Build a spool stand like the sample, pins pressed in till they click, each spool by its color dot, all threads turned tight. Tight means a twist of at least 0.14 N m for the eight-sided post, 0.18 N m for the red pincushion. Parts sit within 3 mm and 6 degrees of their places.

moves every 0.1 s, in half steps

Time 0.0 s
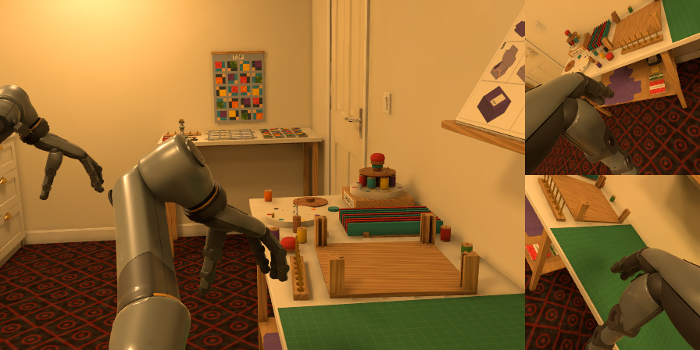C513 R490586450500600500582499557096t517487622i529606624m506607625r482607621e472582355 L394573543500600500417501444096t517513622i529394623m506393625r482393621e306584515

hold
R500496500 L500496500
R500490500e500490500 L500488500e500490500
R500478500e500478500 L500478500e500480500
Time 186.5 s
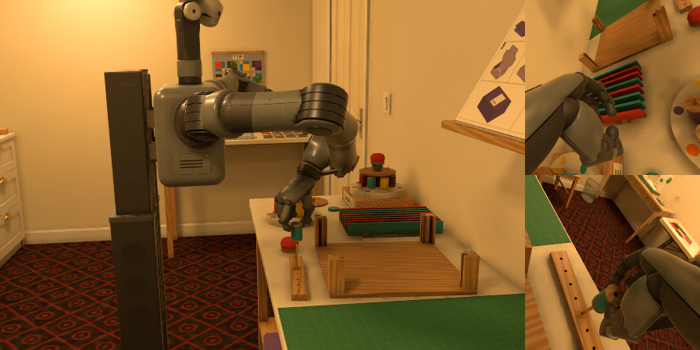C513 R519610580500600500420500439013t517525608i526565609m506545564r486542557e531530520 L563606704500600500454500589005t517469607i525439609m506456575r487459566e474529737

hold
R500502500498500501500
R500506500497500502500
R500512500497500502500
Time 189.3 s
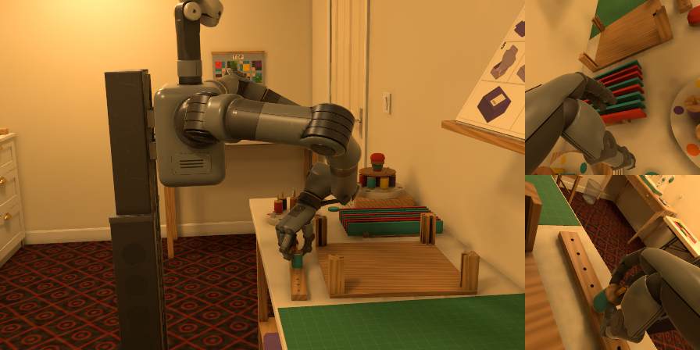C513 R519630580498600497421497439014t517525608i526567610m506545564r486542557e534541525 L563606704500600500454500589078t517501624i528408626m506406625r487459566e474529737

R499480498497500506500t500496500i500502500 Lt500489500i499509500m500512500
R502476499496502509500i500503500 Lt500488500i499510500m500511500
R502478499496502509500t500499500m500499503r500499503 Li499510500m500505500
R500486500t500501500m500500506r500499505 Lt500498500i500504500m500504500
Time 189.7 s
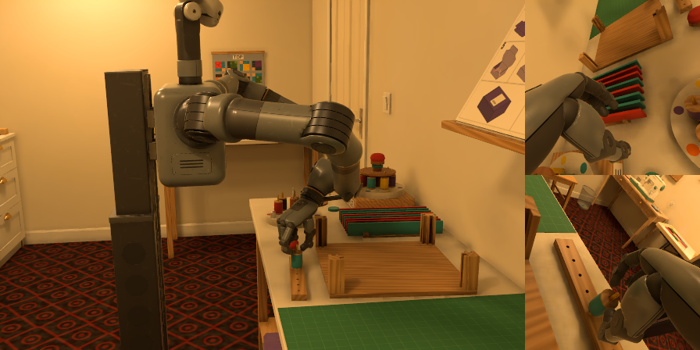C513 R519625579492600495421491440020t517521608i526570610m506544564r487542557e534539525 L563606704500600500454500589049t517486624i527420625m506421625r487459566e474529737

R500494500498500501500m500500506r500499505 Lt500498500i500503500
Ri500500499m500500506r500499506 Li500502499m500502499
Rm500500505r500499505 Lt500494499i500505499m500504499r500500498
Rm500500504 Lt500500499i500501500m500501500r500501500
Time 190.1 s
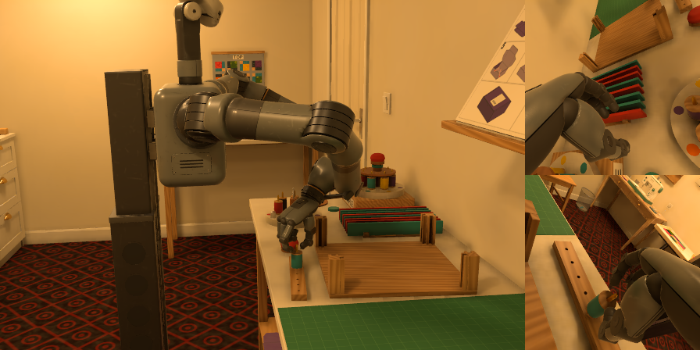C513 R519624579492599494421490440019t517522608i526570609m506544572r487540565e534539526 L563606704500600500454500589043t517484624i526424624m506424624r487459566e474529737

Lt499500500i500499500m500499500
R499502498 Lt500501500r500500501
R496502498
R495502499
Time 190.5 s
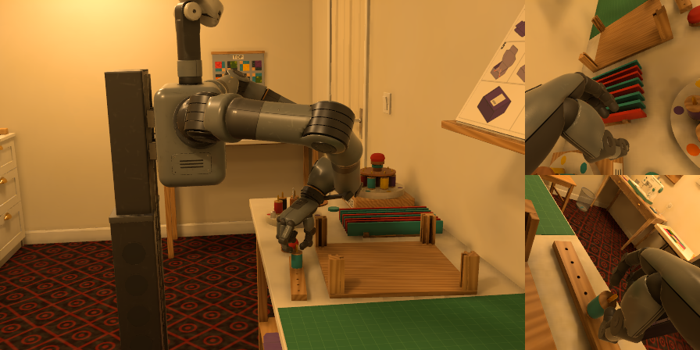C513 R519625579492599494421490440019t517522608i526570609m506544574r487540566e534539526 L563606704500600500454500589044t517483623i526423624m506423624r487460566e474529737

hold
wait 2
Rt500505500i499495500
hold
hold
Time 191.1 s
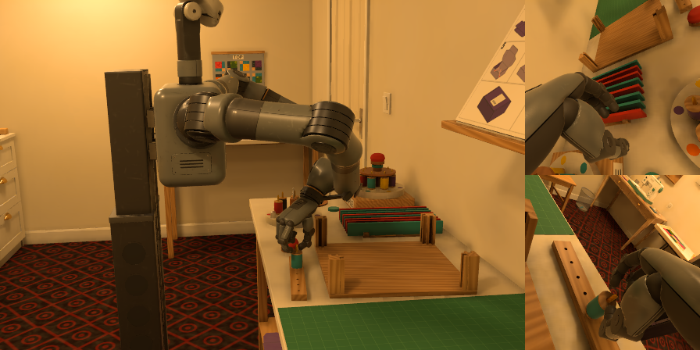C513 R519625579492599494421490440013t517525608i526567609m506544574r487540566e534539526 L563606704500600500454500589044t517483623i526423624m506423624r487460566e474529737

Ri499495500
Rt500501500
Rt500502500i499495500
Rt500503500i499495500
